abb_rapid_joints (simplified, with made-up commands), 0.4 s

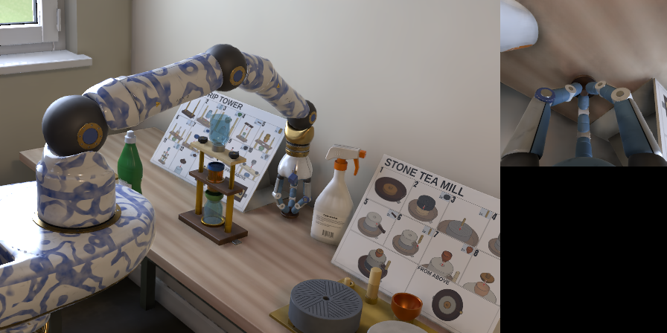R joints 1 71 8 53 -10 57 -93, 676 26 728, -1 -1 -100, -17 98 -1, 9, tips 0 -12 146, 11 6 146, -11 6 146. Torso joints 495. Base. Camera -457 -982 1441, 64 67 -37, 74 -67 8
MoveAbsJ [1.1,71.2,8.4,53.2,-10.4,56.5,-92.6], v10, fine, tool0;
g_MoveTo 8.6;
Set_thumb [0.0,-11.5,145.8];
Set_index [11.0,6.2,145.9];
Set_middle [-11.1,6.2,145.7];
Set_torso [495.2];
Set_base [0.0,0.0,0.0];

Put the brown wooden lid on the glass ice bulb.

MoveAbsJ [1.6,61.9,9.2,56.9,-10.0,62.0,-92.3], v200, fine, tool0;
g_MoveTo 0.0;
Set_thumb [0.0,-2.7,141.4];
Set_index [-0.6,-0.4,139.0];
Set_middle [0.7,-0.5,138.9];
Set_base [0.0,-0.1,0.0];
